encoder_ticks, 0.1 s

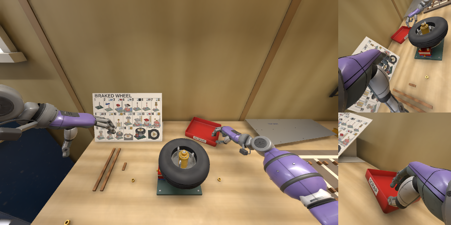R joints 44 42 -21 76 90 -33 -35, 610 -273 883, 35 38 -86, 85 26 46, 24, tips 15 28 124, 24 67 125, 6 67 125, -10 40 66. L joints 56 77 -23 121 92 -70 -8, 423 265 1067, 0 0 -100, -71 71 0, 96, tips 15 26 115, 22 -118 116, 4 -119 117, -12 -120 113. Torso joints 467. Base. Head 0 34. Camera 158 0 1373, 83 0 -56, 0 -100 0
2554,2523,1815,2914,3068,1674,1644,24,15,28,124,24,67,125,6,67,125,-10,40,66,2687,2921,1791,3427,3098,1255,1957,96,15,26,115,22,-118,116,4,-119,117,-12,-120,113,467,0,0,2048,2047,2439

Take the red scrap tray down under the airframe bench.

2519,2528,1807,2966,2955,1757,1850,26,15,27,125,24,67,125,6,67,126,-10,40,67,2687,2921,1791,3427,3098,1255,1957,96,14,27,115,22,-118,115,4,-119,117,-12,-120,113,467,0,0,2048,2047,2439
